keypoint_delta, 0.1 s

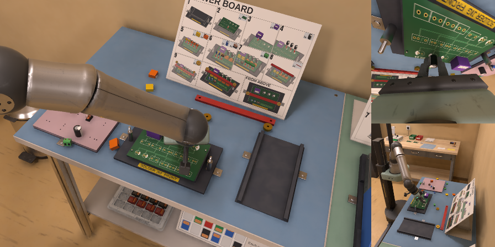R 37 725 562, -1 86 51, -100 1 -4, 21. Base. Camera 760, 4 76 65, 100 -6 0

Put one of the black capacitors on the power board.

R500502500479500499521500501
